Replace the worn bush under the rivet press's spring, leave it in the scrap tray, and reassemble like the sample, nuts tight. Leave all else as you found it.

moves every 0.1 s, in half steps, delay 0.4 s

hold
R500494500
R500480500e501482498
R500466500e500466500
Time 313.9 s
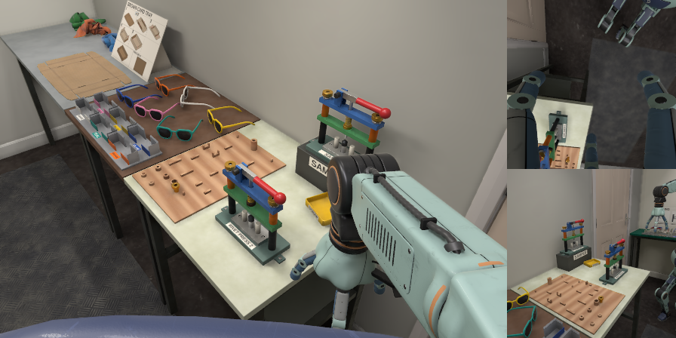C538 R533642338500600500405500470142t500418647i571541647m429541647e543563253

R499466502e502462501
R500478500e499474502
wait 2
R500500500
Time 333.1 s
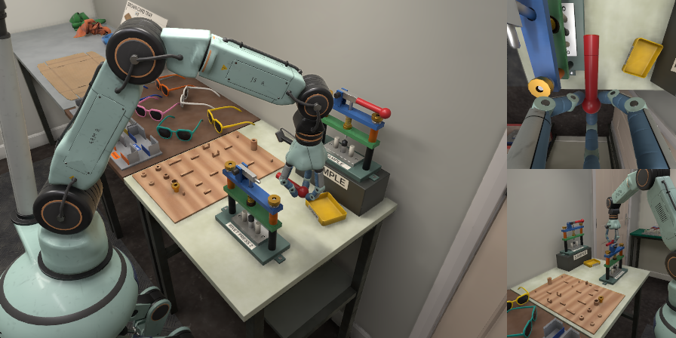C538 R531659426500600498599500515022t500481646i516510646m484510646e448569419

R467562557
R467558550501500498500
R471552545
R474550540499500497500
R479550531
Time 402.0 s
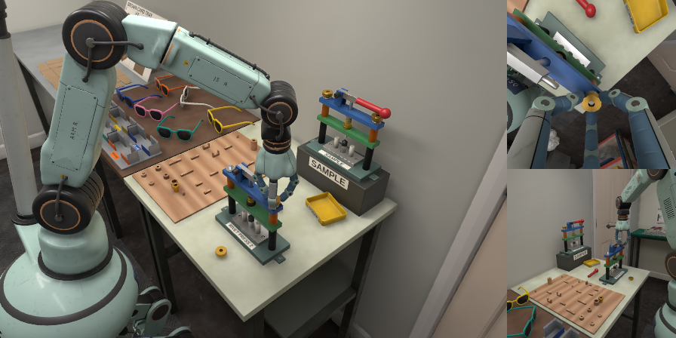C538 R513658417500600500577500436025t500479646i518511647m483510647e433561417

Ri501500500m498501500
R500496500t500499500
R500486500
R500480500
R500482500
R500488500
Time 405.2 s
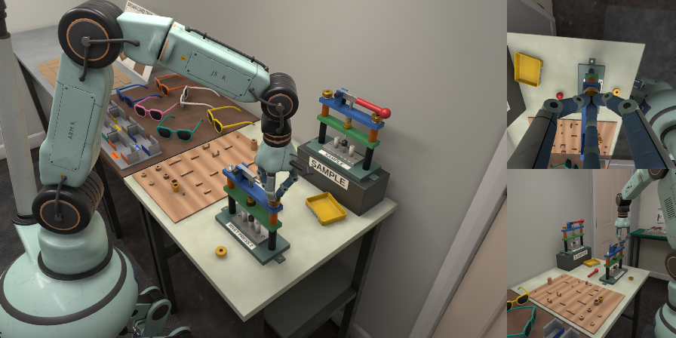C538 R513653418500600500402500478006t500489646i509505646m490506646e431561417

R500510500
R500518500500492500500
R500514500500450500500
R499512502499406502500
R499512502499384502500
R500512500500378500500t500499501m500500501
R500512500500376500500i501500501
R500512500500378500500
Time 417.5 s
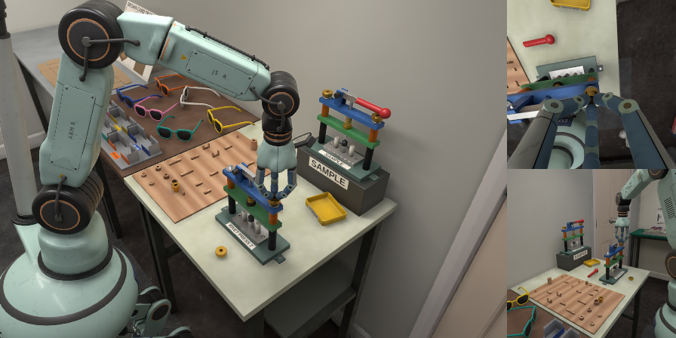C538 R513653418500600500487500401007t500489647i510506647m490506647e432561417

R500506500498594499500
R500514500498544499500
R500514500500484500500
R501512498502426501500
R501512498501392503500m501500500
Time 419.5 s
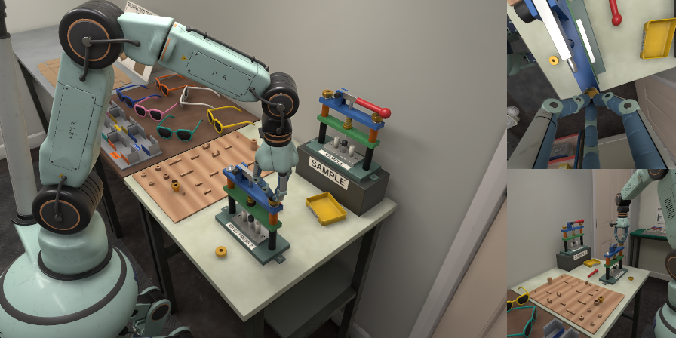C538 R513653418500600499599500489006t500489646i510506646m491505646e432561417

R499510497499378502500i501498501m500502501
R499510497500378500500
R501510498500376500500i501497501
R501510498499376502500m499502501
R501510498499376502500t500498502
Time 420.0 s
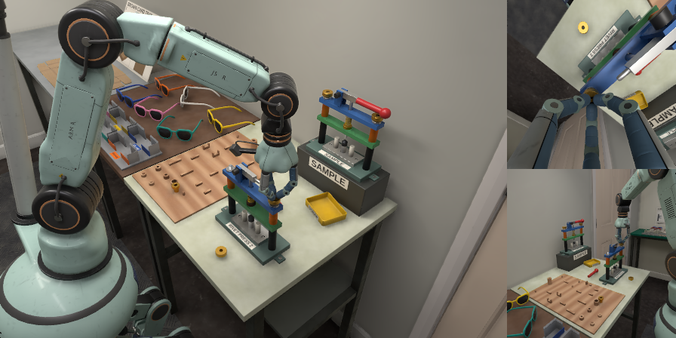C538 R513653418500600500553500585005t500490646i509507646m491506646e432561417

R501510498500378500500
R501510498500378500500i502497501
R501512498500380500500t500497501
R500506500500404500500t500496501
R500498500499452502500m499501501
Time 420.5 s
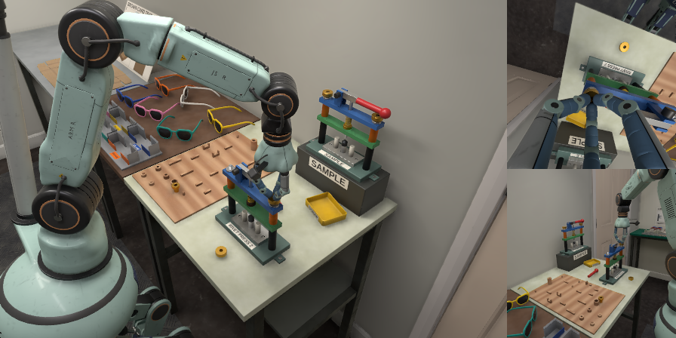C538 R513653418500600500437500578005t500490647i509506647m491506647e432561417

R501494498i503498501
Rt500499500i501500500m500499500
R500498500t500502499i500502499
Ri499502499
hold
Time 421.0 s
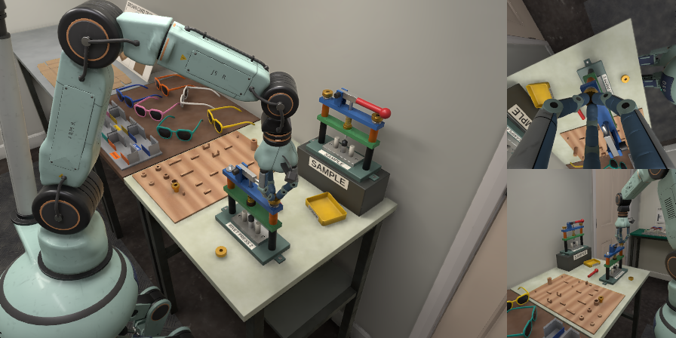C538 R513653417500600500403500524008t500487647i510504647m490507647e431561417

R500500500500526500500
R500500500500572500500
R500500500500606500500
R500500500498618499500
R500500500498620499500
R500500500498618499500
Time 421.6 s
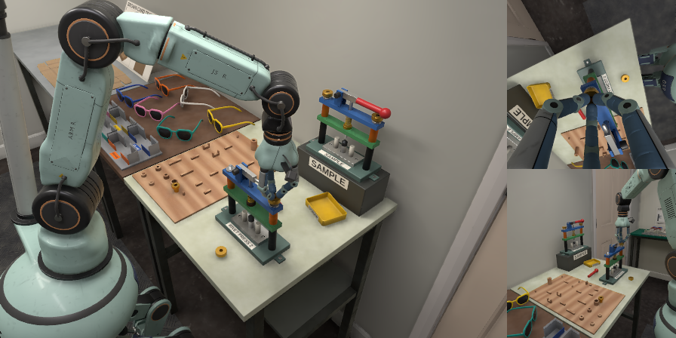C538 R513652417500600500405500531007t500489647i510505646m490506647e431561417

R500500500498620499500
R500500500500620500500
R500500500500620500500
R500500500498618499500
R500500500498620499500
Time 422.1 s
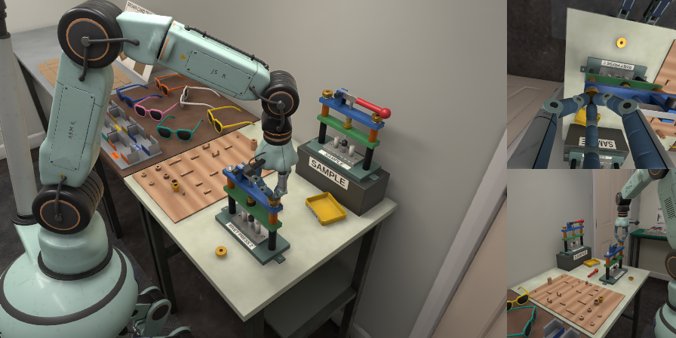C538 R513652417500600500480500598006t500489647i510505646m490506647e431561417

R500500500498620499500
R500500500500620500500
R500500500500622500500
R500500500498620499500
R500500500498620499500
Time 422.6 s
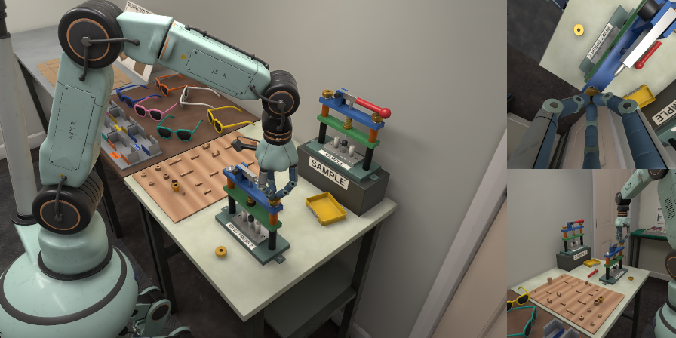C538 R513652417500600499586501552006t500489647i510505646m490506647e432561417

R500500500499620497500
R500500500501618498500
R500500500500618500500
R500500500500622500500
R500500500498618499500
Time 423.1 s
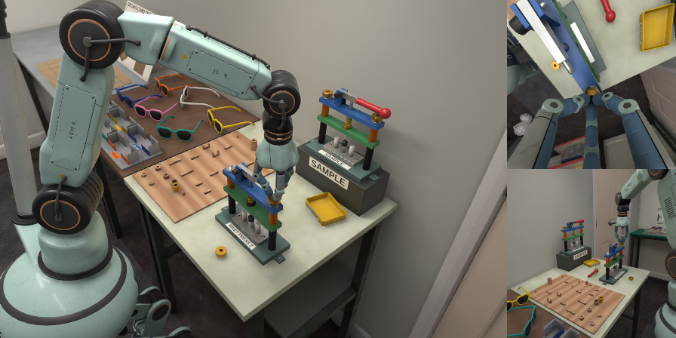C538 R513652417499600499589501454006t500489647i510505646m490506647e432561417

R500500500498620499500
R500500500500620500500
R500500500500620500500
R500500500498620499500
R500500500498622499500
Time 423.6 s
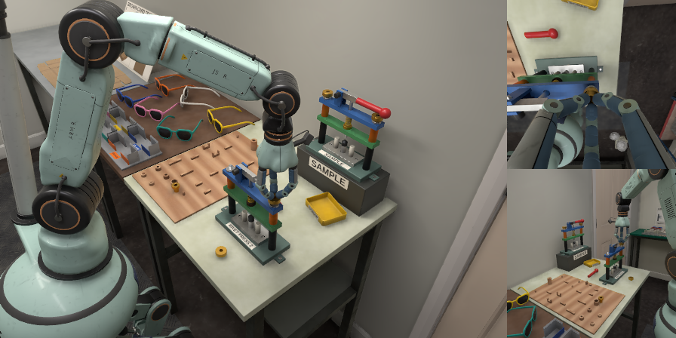C538 R513652417499600500498500400006t500489647i510505646m490506647e432561417

R499506502498594499500
R499514502500546500500
R499514502500486500500
R500510500500428500500
R502510501500392500500
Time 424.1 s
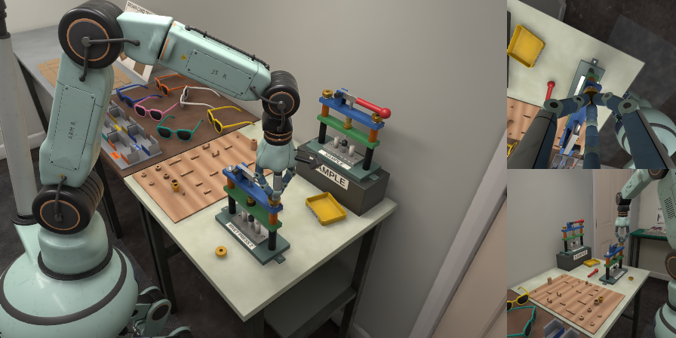C538 R513652417500600500406500466006t500489647i510505646m490506647e432561417

R502510501502378501500m499500500
R502510501501378503500
R502510501499376502500
R500510500500376500500t500499501
R500510500502378501500i502499501
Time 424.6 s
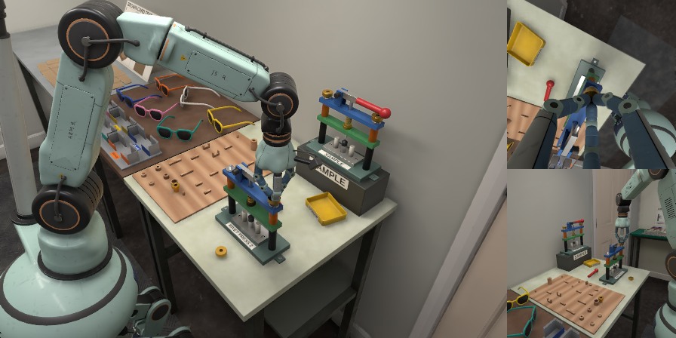C538 R513653418500600500423500436005t500489646i509506646m491506646e432561417

R500510500501378503500t500498501
R500510500501378503500m500501501
R500510500500378500500
R500510500500378500500t500498502i503498502
R500510500501376503500t500498502
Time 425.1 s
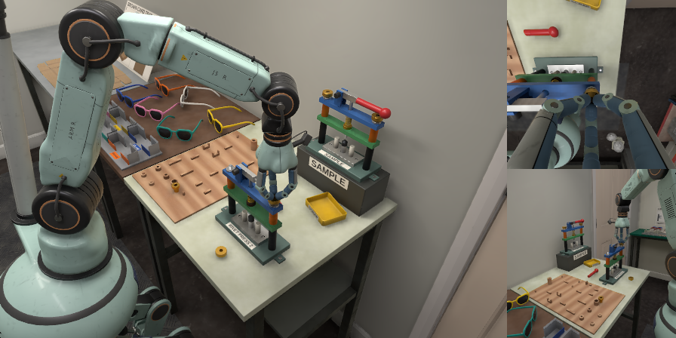C538 R513653418500600500524500403005t500490646i509506646m490505646e432561417

R500510500501376503500m500501501
R500510500500380500500t500497501
R500510500500378500500
R500512500499378502500t500497501i504499501m500502501
R498510499499376502500
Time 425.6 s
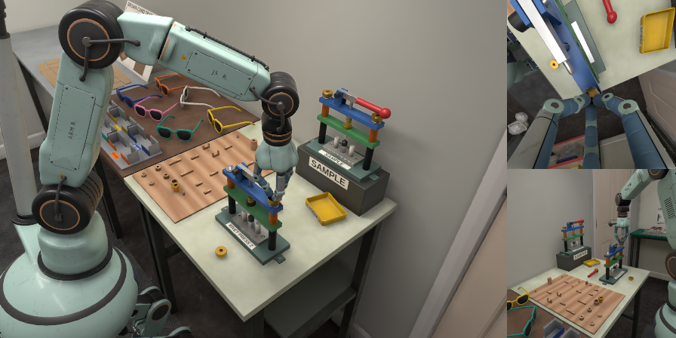C538 R513653418500600500598500480005t500490647i509506646m490505646e432561417

R498510499499374502500
R498510499501380503500
R498510499501378503500t500497501m499503501
R500510500500378500500i504499501
R500510500500378500500
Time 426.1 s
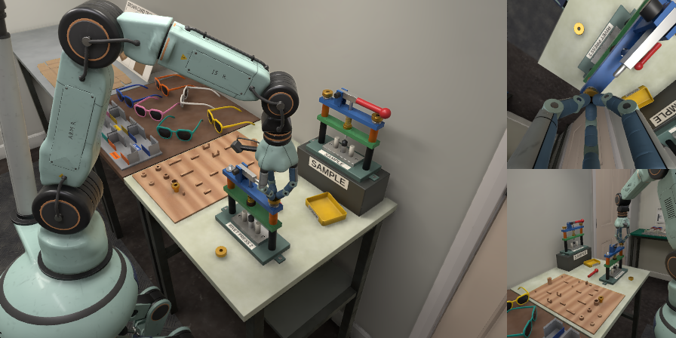C538 R513653418500600499561500579005t500489647i509506646m491505647e431561417

R501510498499378502500i504500502
R501510498499376502500t500497502
R501510498501376503500
R501506498502404501500m498503502
R500498500500452500500t500496502
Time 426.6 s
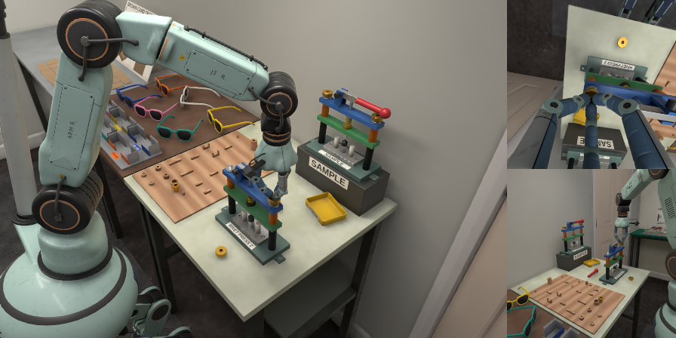C538 R513653418501600500457500590005t500489646i510505646m491505646e431561417

R500494500
Ri501500500m499501500
R500498500500498500500t500502499i498501499m501499499
Ri497501499m501498499
hold
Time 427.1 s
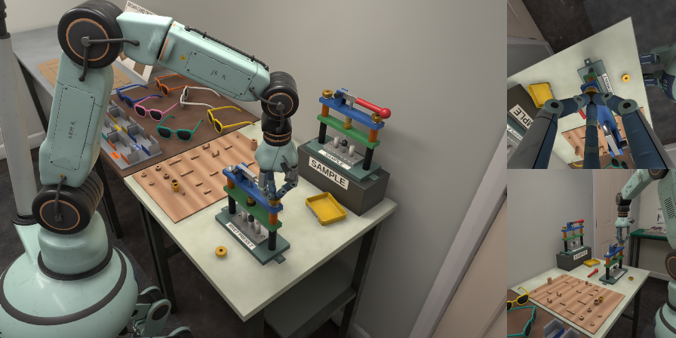C538 R513652418500600500403500524010t500487648i512505648m490507648e431561417

R500500500500526500500t500501499
R500500500500574500500
R500500500500608500500
R500500500500618500500
R500500500500620500500
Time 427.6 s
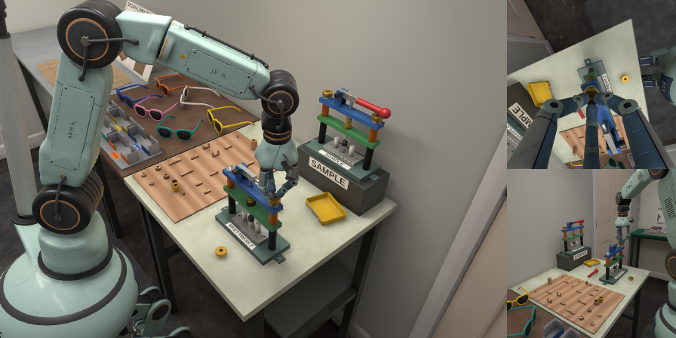C538 R513652418500600500403500525008t500488647i510506647m490506647e431561417

R500500500500620500500
R500500500500618500500
R500500500499620502500
R500500500499620502500
R502500501498618499500
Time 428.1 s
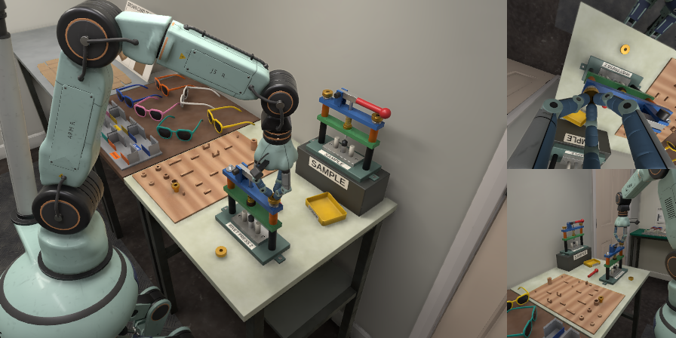C538 R513652418500600500470500595007t500488647i510506647m490506647e431560417

R500500500498618499500
R500500500500620500500
R500500500500618500500
R500500500500620500500
R500500500500622500500
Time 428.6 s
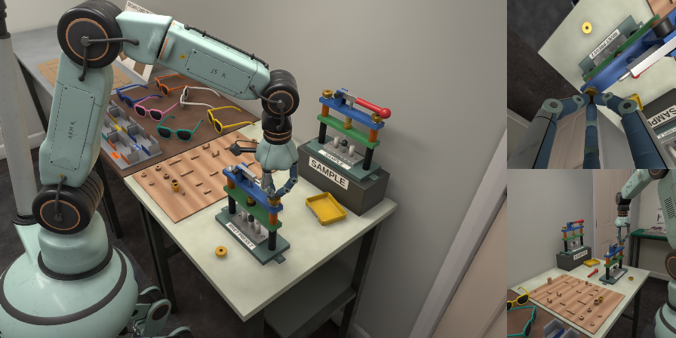C538 R513652418500600500564500577007t500488647i510506647m490506647e431561417

R500500500500622500500
R500500500500620500500
R500500500500618500500
R500500500498620499500
R500500500498620499500
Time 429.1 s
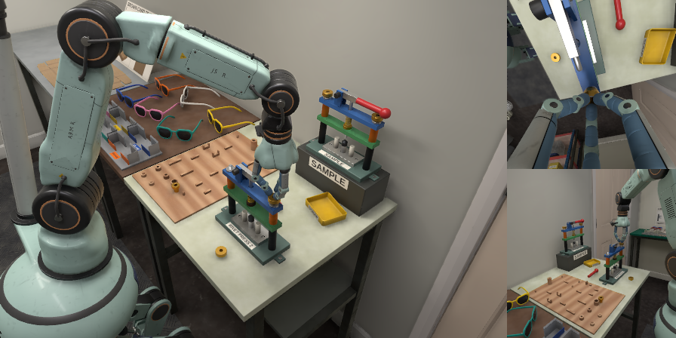C538 R513652418500600500597500476007t500488647i510506647m490506647e431561417

R500500500500620500500
R500500500500622500500
R500500500500620500500
R500500500500618500500
R498500499498618499500
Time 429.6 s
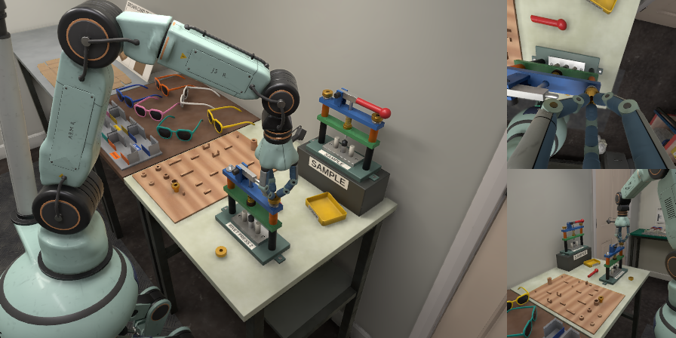C538 R513652418500600500521500402007t500488647i510506647m490506647e431561417

R500502500498620499500
R500506500500596500500
R501514498500548500500
R501514498500484500500
R500510500500426500500
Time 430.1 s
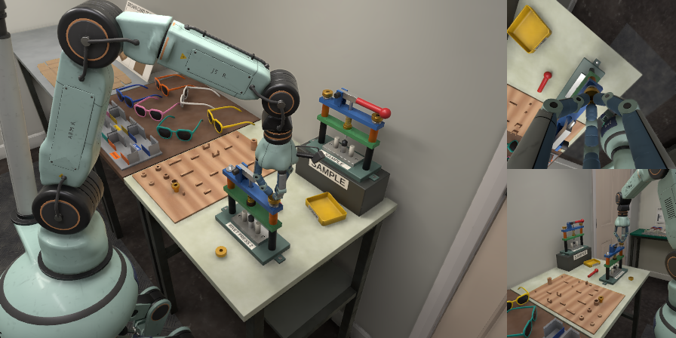C538 R513652418500600500415500447007t500488647i510506647m490506647e431561417

R502510501500392500500
R502510501500378500500
R502510501500378500500m501501500
R502510501500378500500
R500510500501376503500t500501500
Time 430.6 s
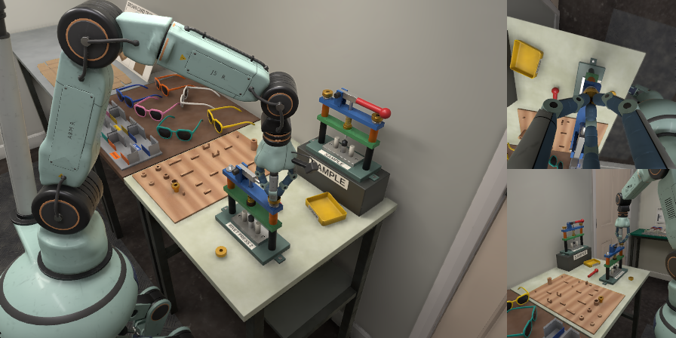C538 R513653417500600500411500454006t500488646i510506647m490505647e432561417

R500510500501378503500i501499500
R500510500500376500500
R500510500500378500500t500500501
R500510500499378502500m501502501
R500510500499378502500
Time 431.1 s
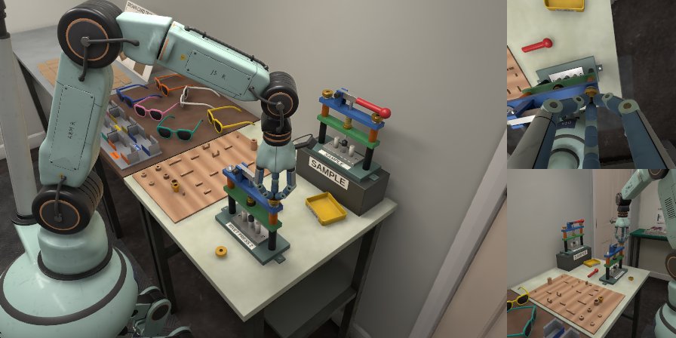C538 R513653417500600500501500400006t500489646i509506646m490505646e432561417

R500510500502378501500i501499501
R501510498502376501500
R500510500500376500500t500498501
R500510500500378500500
R500510500499376502500m500501500
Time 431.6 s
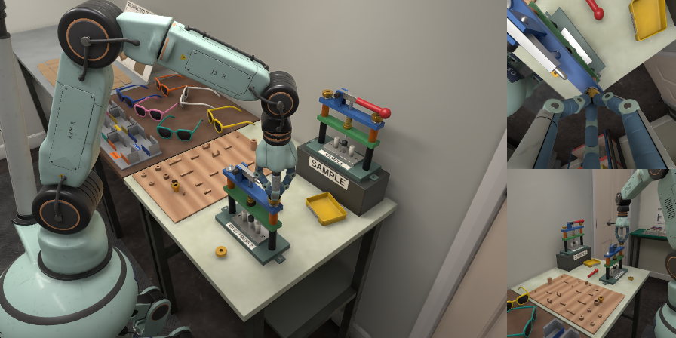C538 R513653418500600500590500457005t500490646i510506646m491506647e431561417

R500510500499378502500t500497501
R500510500499376502500
R500510500500378500500i500501500
R500510500500376500500
R500510500499378502500t500497501
